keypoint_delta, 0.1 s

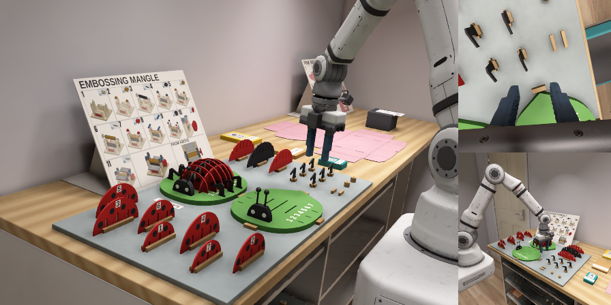R 265 344 1224, 0 100 -1, 68 -1 -73, 39. Base. Camera 459, 3 28 96, 100 -10 0

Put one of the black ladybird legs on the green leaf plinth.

R515523523493500494507500510 B500500500
